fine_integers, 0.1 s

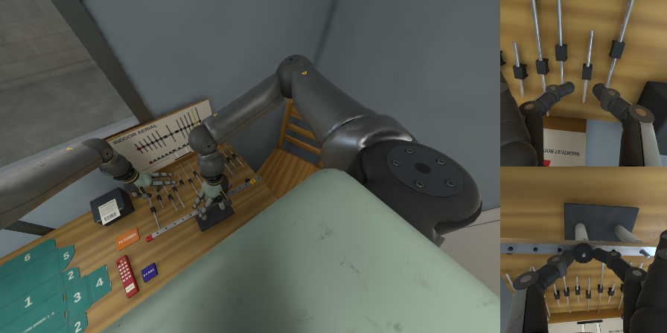R 391 -93 133, 0 7 -100, -6 100 7, 22, tips 0 -21 145, 23 94 137, 0 19 147, -23 93 138. L 613 125 72, 0 -6 -100, -1 100 -6, 23, tips 0 21 145, 23 -100 132, 0 -19 146, -23 -102 129. Base. Camera 113 -42 760, 43 -32 -84, -59 -81 0
39115,-9309,13266,928,-31372,-1123,2242,0,-2100,14474,2303,9387,13655,0,1912,14682,-2303,9260,13754,61325,12505,7155,211,-31384,886,2266,0,2095,14480,2303,-9972,13174,0,-1942,14634,-2303,-10224,12924,0,0,0

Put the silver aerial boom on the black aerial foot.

39102,-9304,13282,-6327,-30900,-1106,760,0,-1696,14327,2303,9416,13675,0,1287,14435,-2303,9302,13742,61343,12541,7175,217,-31387,891,2285,0,2046,14499,2303,-10363,12783,0,-1954,14629,-2303,-10232,12915,5,2,3
